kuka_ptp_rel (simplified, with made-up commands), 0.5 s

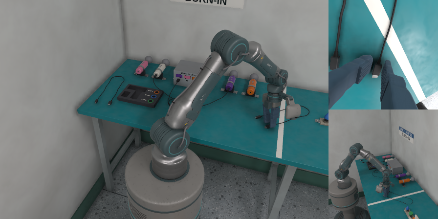R joints 15 32 99 -15 51 -163, 557 -189 803, -7 -19 -98, -37 -91 20, 23. Torso joints 16. Base. Camera -568 -590 1724, 55 57 -61, 71 -70 -1

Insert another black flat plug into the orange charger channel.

PTP_REL {A1 0.17, A2 0.67, A3 0.40, A4 -0.18, A5 -1.07, A6 0.18}
